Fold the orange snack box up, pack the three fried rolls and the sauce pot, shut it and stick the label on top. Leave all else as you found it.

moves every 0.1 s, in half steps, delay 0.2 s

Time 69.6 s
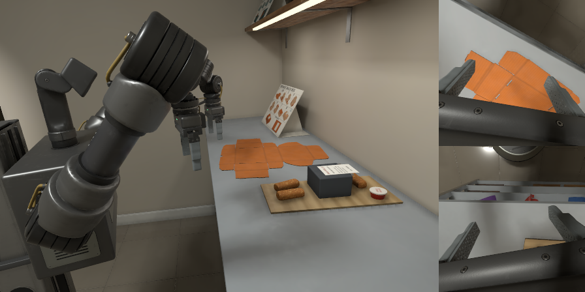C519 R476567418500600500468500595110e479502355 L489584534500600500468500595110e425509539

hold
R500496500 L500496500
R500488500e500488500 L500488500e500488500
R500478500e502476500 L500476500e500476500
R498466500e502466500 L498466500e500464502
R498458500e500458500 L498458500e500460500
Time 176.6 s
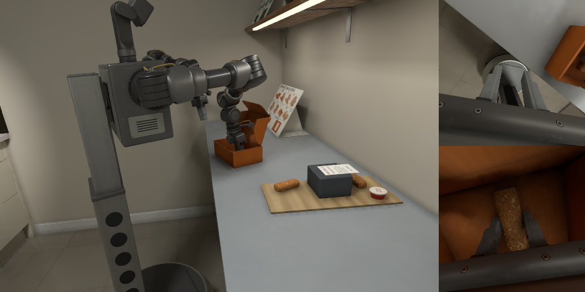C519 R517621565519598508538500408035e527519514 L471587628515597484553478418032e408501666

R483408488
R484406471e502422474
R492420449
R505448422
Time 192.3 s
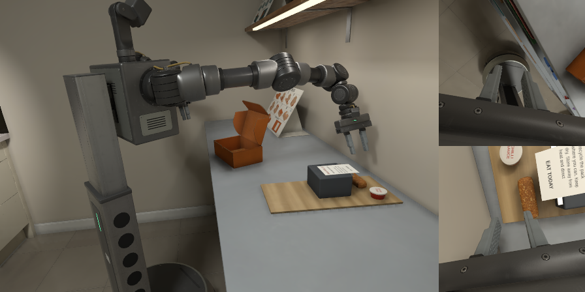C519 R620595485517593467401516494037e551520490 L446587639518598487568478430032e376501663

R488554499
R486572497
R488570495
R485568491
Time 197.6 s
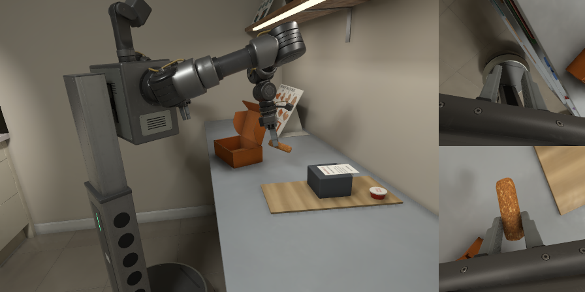C519 R545594520517598491486494401029e550497476 L446587639518598487568478430032e376501663

R395508551499448512500
R403508558501452510500
R412506569503460508500e478498586
R427504584508472501500
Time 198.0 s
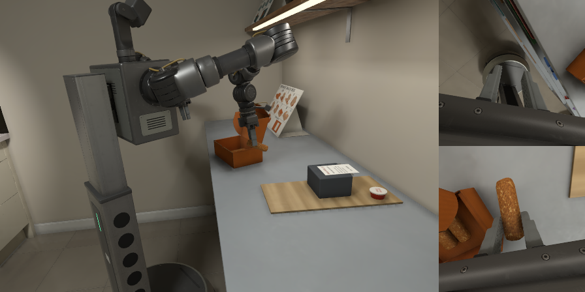C519 R524595531512599496523494403029e547497491 L446587640518598487568478430032e376501663

R441504597512482495500
R454504608515490489500
R466502610515498487500
R470500610517500487500e448504588
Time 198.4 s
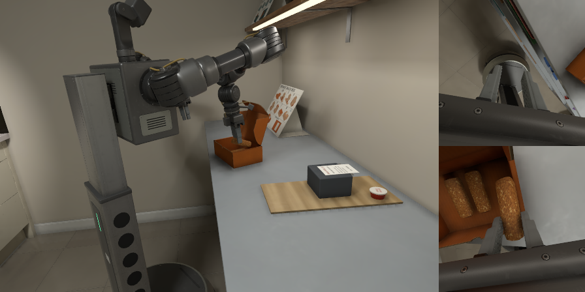C519 R511596551514599505538499407029e540497512 L446587640518598487568478430032e376501663

R470500612519500488500e443502583
R470500612519500486500
R472502610517500485500
R479500584513500489500
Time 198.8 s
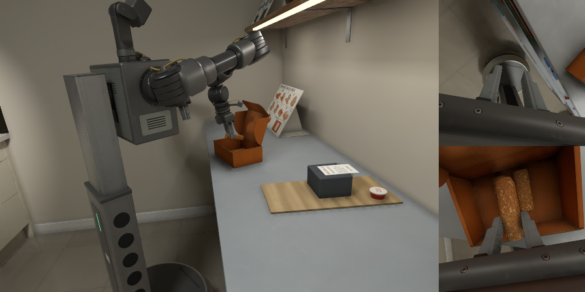C519 R505596573523596517538507408029e529498529 L446587640518598487568478430032e376501663

R490500541
hold
R504498496502500500500
hold
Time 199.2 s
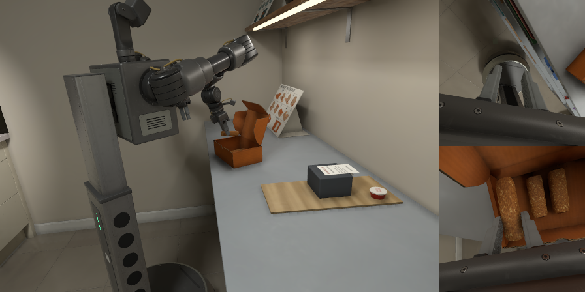C519 R502597585528594522539510408029e522500537 L446587640518597487568478430032e376501663

R500500498
hold
hold
hold
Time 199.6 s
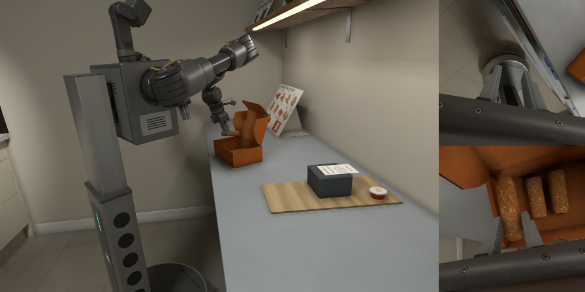C519 R502597584528593522539511408029e523500536 L446587640518597487568478430032e376501663

hold
hold
hold
hold
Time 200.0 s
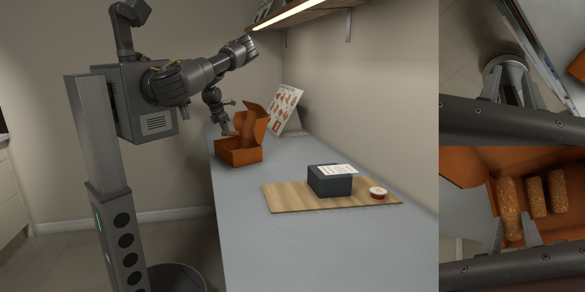C519 R502597584528593522539511408029e523500536 L446587640518598487568478430032e376501663

hold
hold
hold
hold
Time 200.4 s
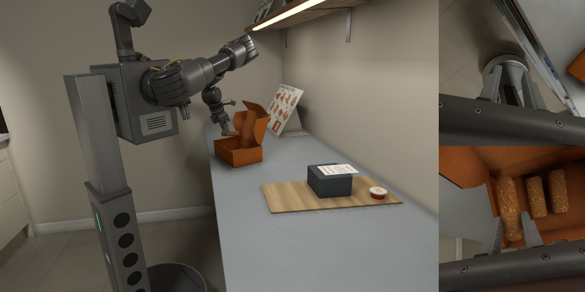C519 R502597584528593522539510408029e523500536 L446587640518597487568478430032e376501663

hold
hold
R508536503
R515574507
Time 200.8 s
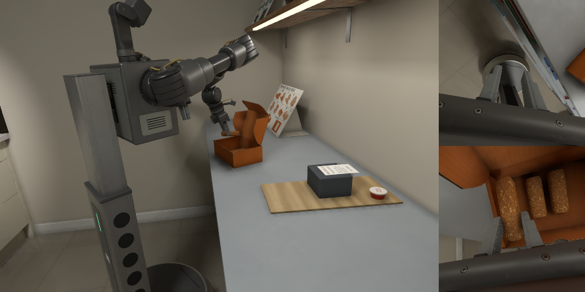C519 R502597584528593522539510408029e523500536 L446587640518597487568478430032e376501663

R519596508
R517592508e503570510
R510574503
R504552500
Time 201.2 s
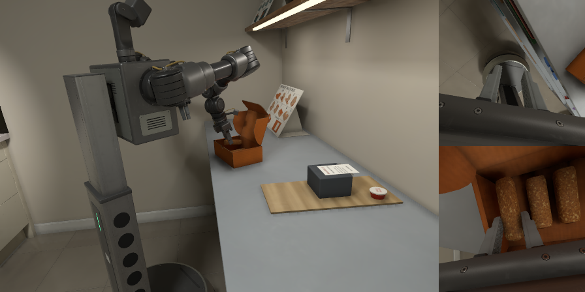C519 R506614586528594522539510408029e524514538 L446587640518598487568478430032e376501663

R500528500
R500510500500498500500
hold
hold
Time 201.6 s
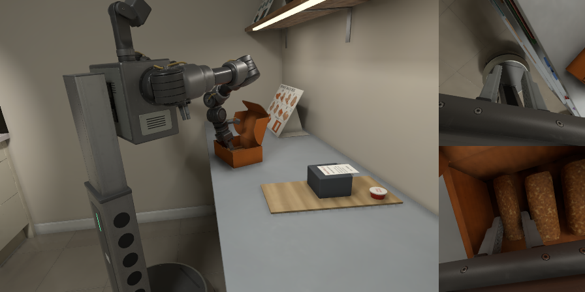C519 R506621586528593523539510408029e524519539 L446587639518597487568478430032e376501663

R500502500500500500510
R500502500500500500507
hold
hold
R500496500
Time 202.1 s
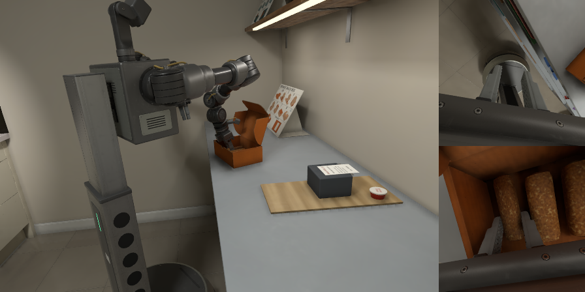C519 R506621586528593523539510409036e524520539 L446587640518597487568478430032e376501663

R498476500
R496450498
R488422495
R483404488
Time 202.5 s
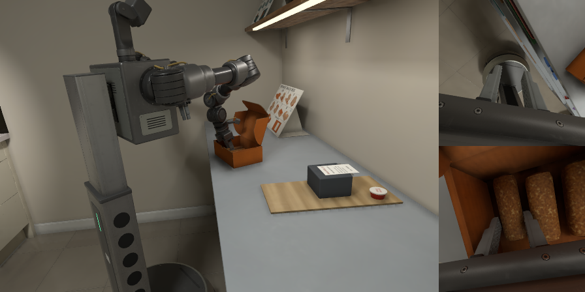C519 R506618586528593523539511409036e524516538 L446587640518597487568478430032e376501663

R489406467496500504500e504418476
R499422442492500505500
R515454415489500509500
R529482396487500513500
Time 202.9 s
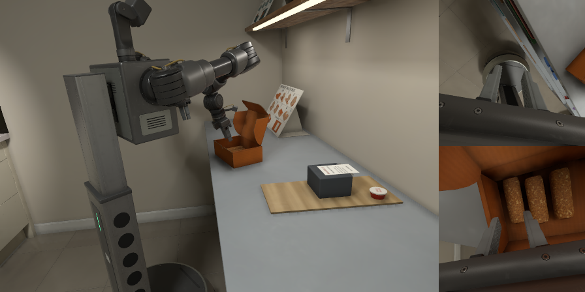C519 R504600582527594521539510409036e526501533 L446587640518597487568478430032e376501663

R536498387485500515500
R536500387483500513500
R534500388483500513500e548488410
R534498388483502513500e544492405
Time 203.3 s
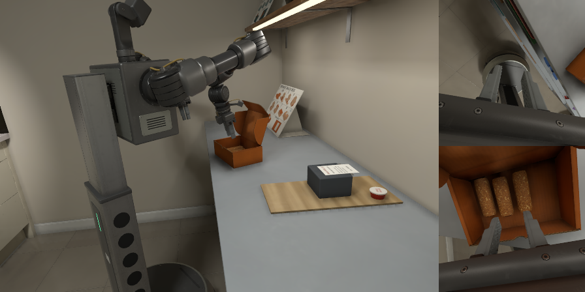C519 R509595561519597513539505408036e537498517 L446587640518597487568478430032e376501663

R539498393485502511500e543498399
R549500396487504509500e537502395
R564502409494506503500
R579502421498510500500
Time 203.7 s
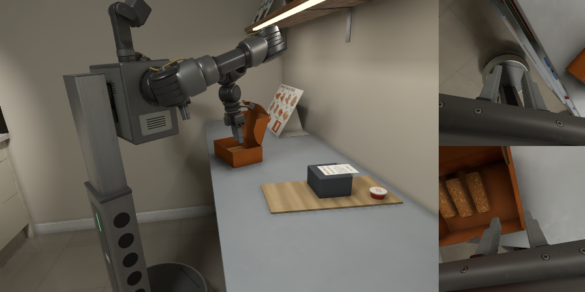C519 R517595539511599502538498407036e546497496 L446587640518597487568478430032e376501663

R585500427500512496500
R586500429501512494500
R588500429501512494500e503508396
R588502429500512496500e496508401
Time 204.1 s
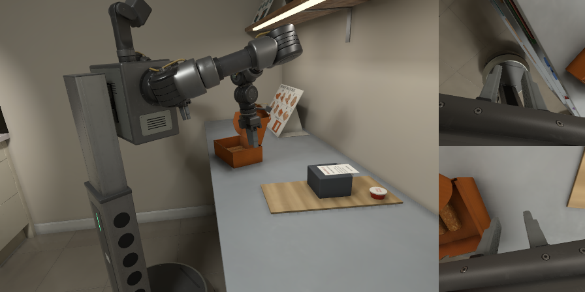C519 R533595522511599500531497405036e550499472 L446587640518597487568478430032e376501663

R590502430500512496500
R588502431503512494500
R589502427503514494500
R586502429501512494500
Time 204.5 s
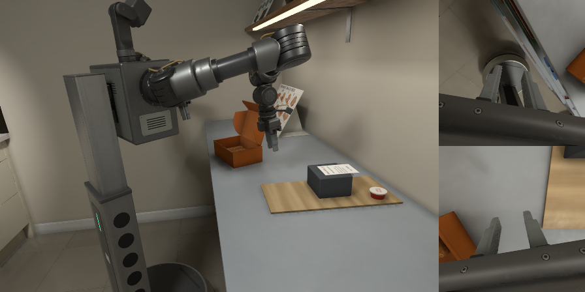C519 R549596509514599500524497403036e550501456 L446587640518597487568478430032e376501663

R586500431501512494500e483512438
R588500431501512494500e483512442
R588500431503512494500e484514452
R588502429501512494500e486512459
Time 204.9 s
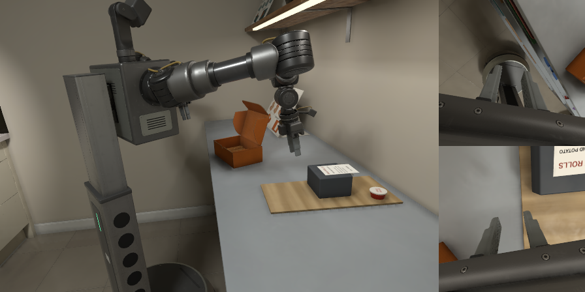C519 R569596493517598500514497401036e546506437 L446587640518597487568478430032e376501663

R591502428501512494500e489514469
R590500430501512494500e490524471
R586500431503512494500
R586500431503512494500
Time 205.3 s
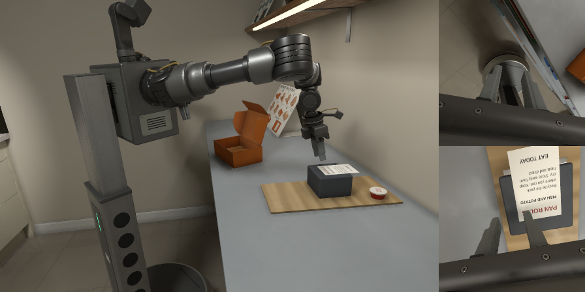C519 R588597478520598499506498400036e543509430 L446587640518597487568478430032e376501663

R588500431501512494500
R588502431501514494500
R590502434501514494500
R584500437501512494500
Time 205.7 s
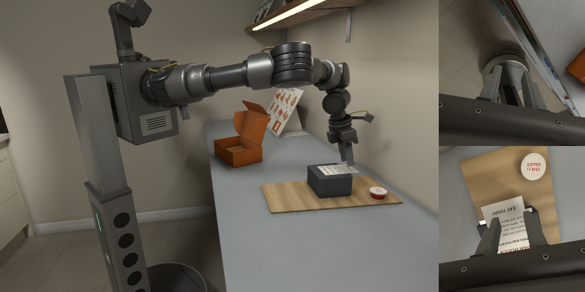C519 R606597463523597499497499400036e544512429 L446587639518597487568478430032e376501663

R554498460
R521498488
hold
R500498504
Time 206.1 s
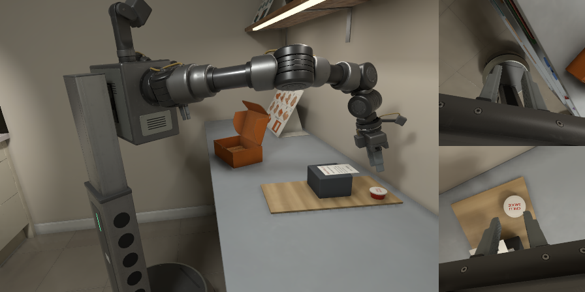C519 R619597452525597498490500400036e546514434 L446587640518598487568478430032e376501663

hold
R500514502500500500527
R498538500
R496556500
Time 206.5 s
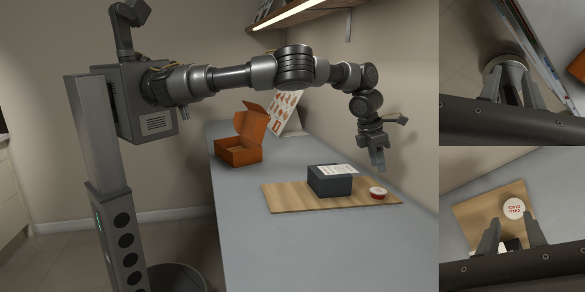C519 R619597452526597497490500400036e546514434 L446587640518597487568478430032e376501663

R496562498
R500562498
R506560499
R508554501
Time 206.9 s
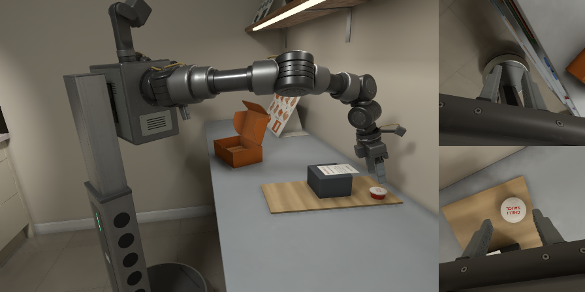C519 R619608452526597497490500401063e547520435 L446587640518597487568478430032e376501663

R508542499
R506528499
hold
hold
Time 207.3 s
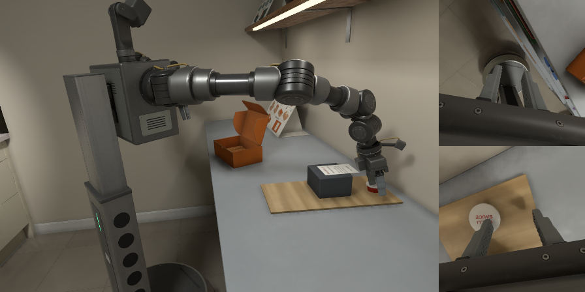C519 R620616452527596499490501401063e548524438 L445587640518597487568478430032e376501663

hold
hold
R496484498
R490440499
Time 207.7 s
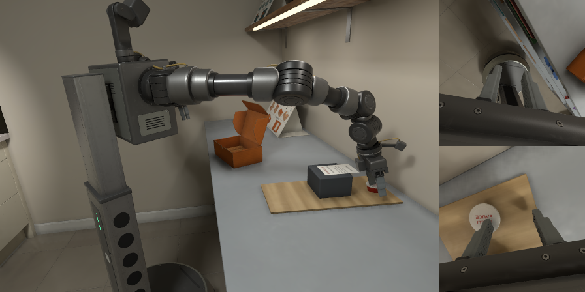C519 R620616452527596500490503401063e548525438 L445587640519597487568478430032e376501663

R496402502
R496394502
R498426502
R500472500
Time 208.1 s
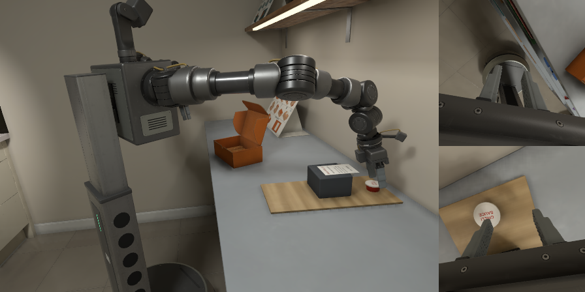C519 R620604452526597498490501400063e546516434 L446587639518598487568478430032e376501663

hold
hold
hold
hold
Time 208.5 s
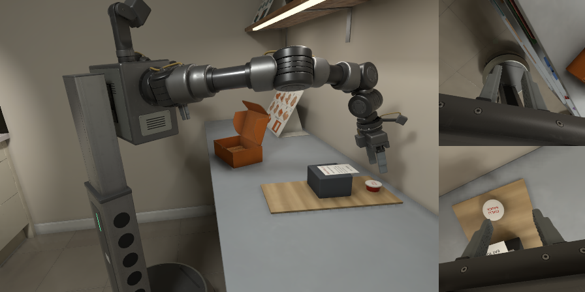C519 R619597453526597497490500400063e546515434 L446587640518597487568478430032e376501663

R496496502
R496496502
hold
hold
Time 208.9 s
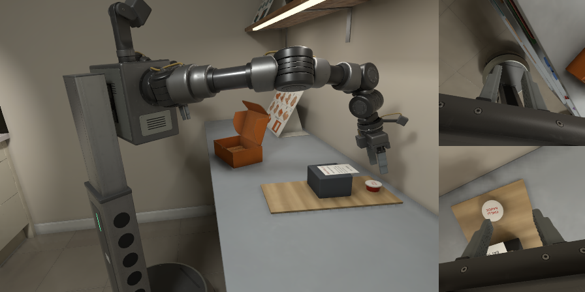C519 R619597453526597497490500400063e546514434 L446587640518597487568478430032e376501663

hold
hold
hold
R502504520500498500500
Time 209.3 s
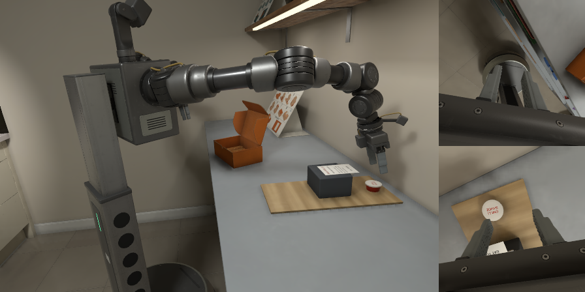C519 R619597452526597497490500400063e546514434 L446587639518598487568478430032e376501663

R507512541500494500500
R509518553500492500500
R508522549500492500500
R505532537500494500500
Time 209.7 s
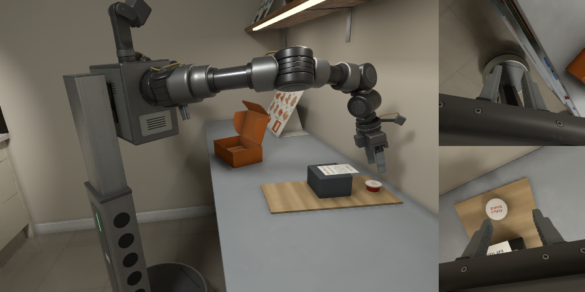C519 R620598458526597498493500400063e548515438 L446587639518598487568478430032e376501663

R502542520500496500500
R501550508
R502552502
R506552501
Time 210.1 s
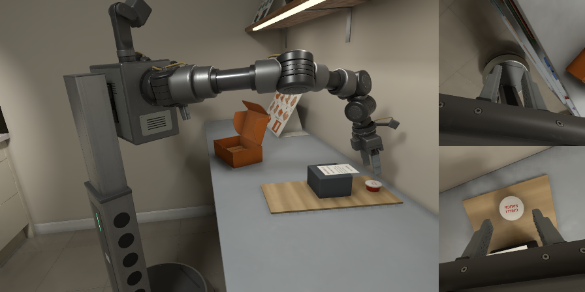C519 R621604464526597499496500400063e549518442 L446587640518597487568478430032e376501663

R508548501
R508540499
R508528499
R504516500
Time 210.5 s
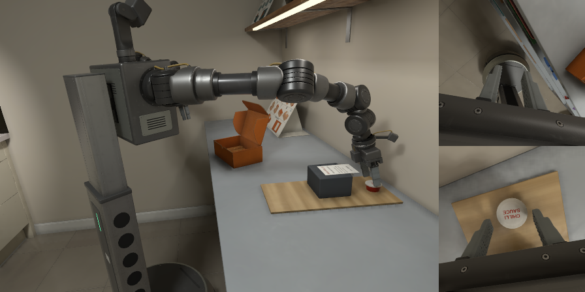C519 R622616464526597499497500400063e550525447 L446587640518597487568478430032e376501663

hold
hold
hold
hold
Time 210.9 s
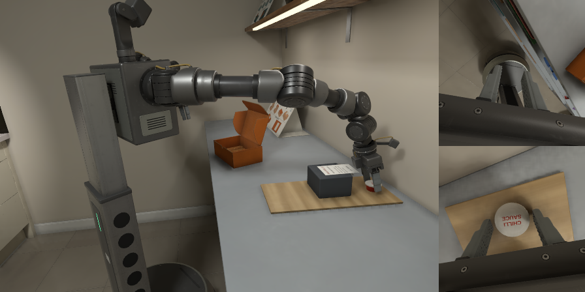C519 R623619464526597499497500400063e551527448 L446587640518597487568478430032e376501663

hold
R502502498
hold
R502502500
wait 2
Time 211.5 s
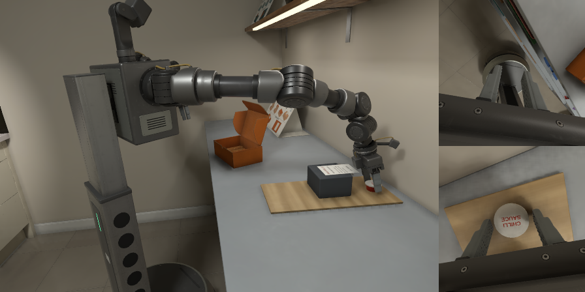C519 R623619464526597499497500400063e551527448 L446587640518597487568478430032e376501663

hold
R500498500500500500497
hold
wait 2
R500500500500500500497
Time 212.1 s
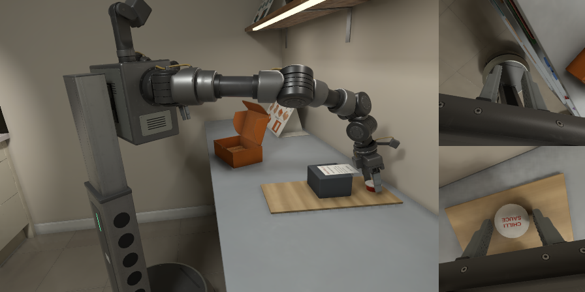C519 R624619464526597499497500400060e551527449 L446587640518597487568478430032e376501663

hold
R500500500500500500497
hold
R498500500500500500497
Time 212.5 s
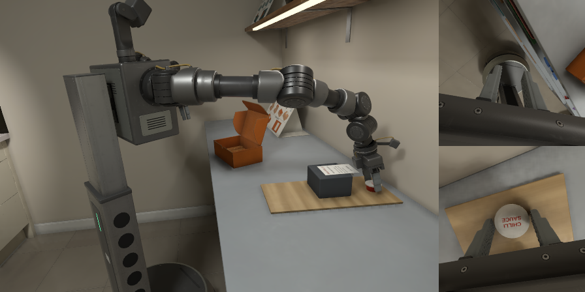C519 R624619464526597499497500400054e551527449 L446587640518597487568478430032e376501663

hold
R500500500500500500497
hold
hold
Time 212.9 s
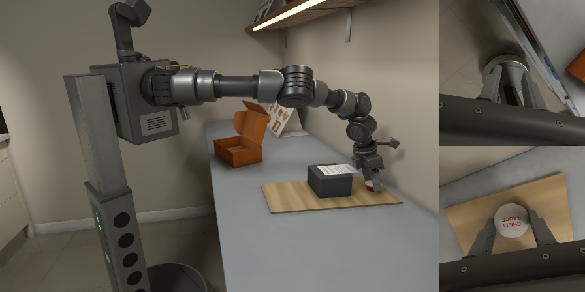C519 R623619464526597499497500400050e551527449 L446587640518597487568478430032e376501663

hold
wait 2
R500478500
R500452500
R498420498
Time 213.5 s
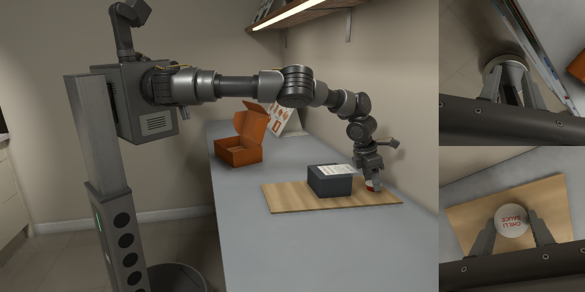C519 R624618464526597499497500400049e551527448 L446587640518598487568478430032e376501663

R496398500e494436481
R487386507500502500500
R473396516500504500500
R445430531500510500500
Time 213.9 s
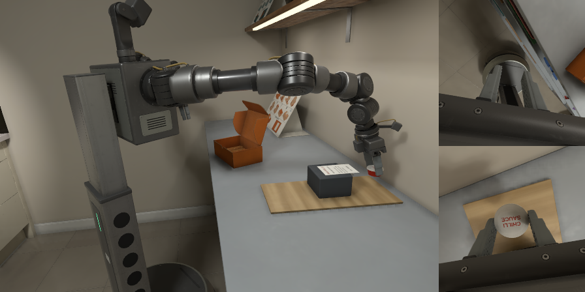C519 R623599465526597499496500400049e549515444 L446587639518598487568478430032e376501663

R420468547500514502500
R405492556498518502500
R400502560498518502500
R400506560500518502500e498494498
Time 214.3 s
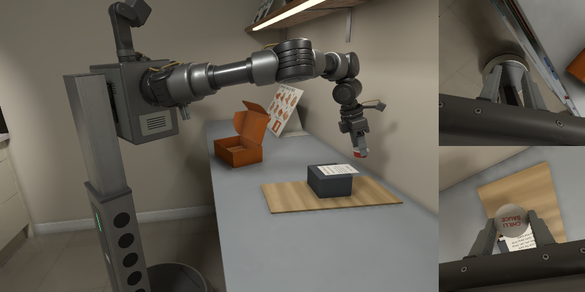C519 R611589472526597497489500401049e547510438 L446587639518598487568478430032e376501663

R398508561500518502500e503488512
R398508561500518502500e507478531
R398510561500518502500e510474545
R398508561500520502500e511470557
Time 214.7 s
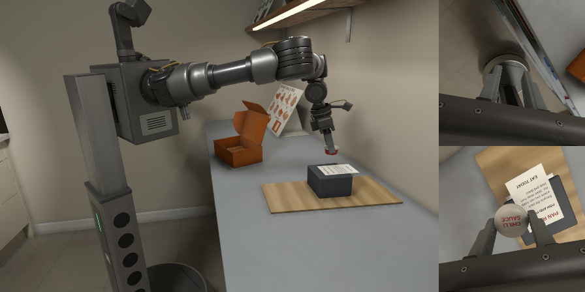C519 R588590486525596493475499403049e547507439 L446587640518598487568478430032e376501663

R396508561500520502500e512470569
R397508559500518502500e509460579
R397508559498518502500e508464589
R399508559498518502500e508476599
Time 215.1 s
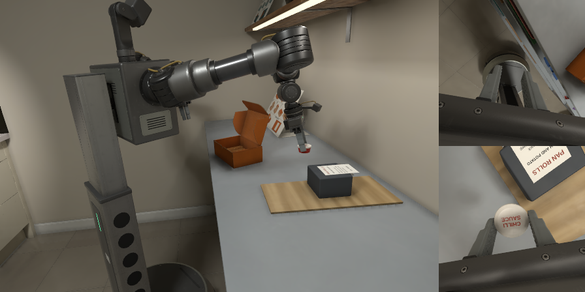C519 R567592498524596489462499407049e549500451 L446587640518598487568478430032e376501663

R398508561500518502500e499468610
R398508561500518504500e492468616
R396508561500520504500e486478621
R394508561500520502500
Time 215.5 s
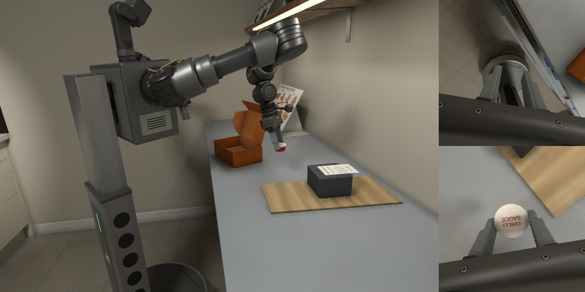C519 R547593510522596485451498413049e549493473 L446587640518598487568478430032e376501663

R396508561498518502500
R400506562498516502500
R404506566500516502500
R419506577502514500500e448492612
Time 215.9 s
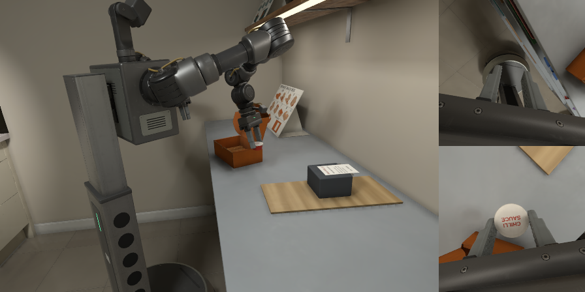C519 R526594523520596482440497420049e544492498 L446587640518598487568478430032e376501663

R434508591502512500500e438482609
R461506605504508498500e444492590
R483506605e456504568
R496504570504500498500
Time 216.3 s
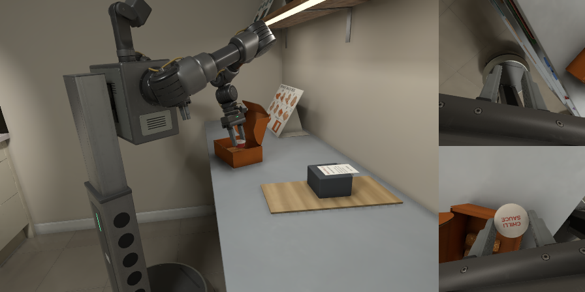C519 R512595541519596481433499426049e533491520 L446587640518597487568478430032e376501663

hold
hold
R500498496
hold
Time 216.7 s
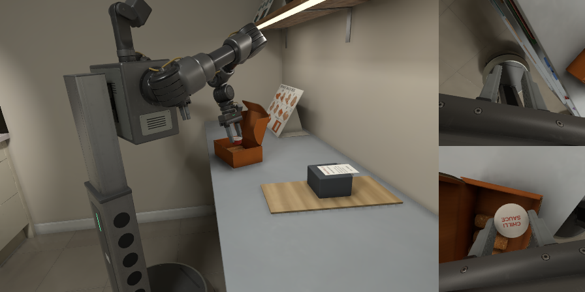C519 R512596550520597483433500426049e529491525 L446587640518597487568478430032e376501663

R504520504
R513556507
R519584508
R519592508
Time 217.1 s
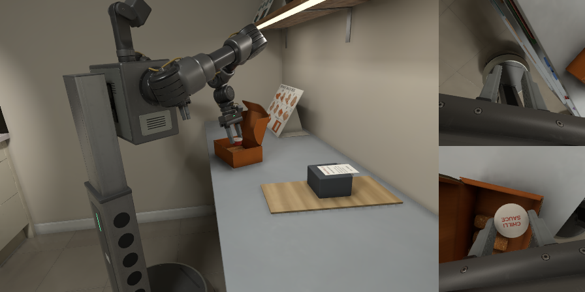C519 R513601551520597483433500425049e530496526 L446587640518597487568478430032e376501663

R513584507
R506566505e501548512
R502540500
R500516500
